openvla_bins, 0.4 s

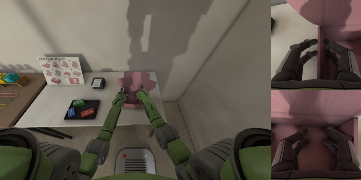R 60 68 916, 1 12 99, 100 2 -2, 40, tips 18 -28 146, 18 28 147, -18 28 147, -18 -30 147. L -127 43 913, 0 -23 97, 99 15 3, 16, tips 18 29 145, 18 -3 143, -18 0 141, -18 37 149. Base. Head 0 52. Camera 791, 0 -62 -79

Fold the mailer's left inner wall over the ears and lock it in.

128 128 128 128 128 128 81 128 128 128 128 128 128 128 128 128 128 129 128 129 129 131 129 121 137 33 128 128 128 128 128 128 128 129 127 128 128 128 128 128 128 128 128
